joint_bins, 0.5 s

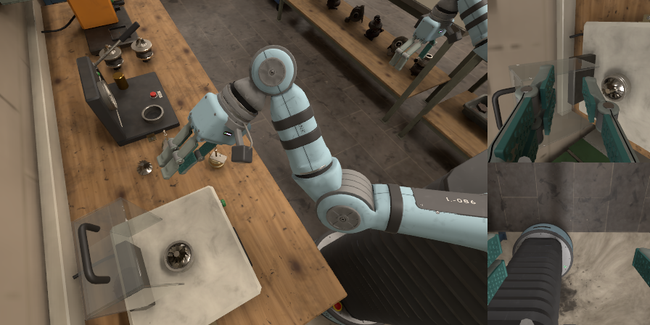R joints 70 0 45 0 -115 0, 553 -212 1126, 0 0 -100, 0 -100 0, 120. L joints 55 43 76 -14 -108 -40, 423 641 1254, 6 73 -68, 3 -68 -73, 28. Torso joints 489. Camera 185 641 1620, 44 -26 -86, -46 -89 3

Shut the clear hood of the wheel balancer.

128 128 127 128 128 128 255 99 186 149 155 142 125 60 128
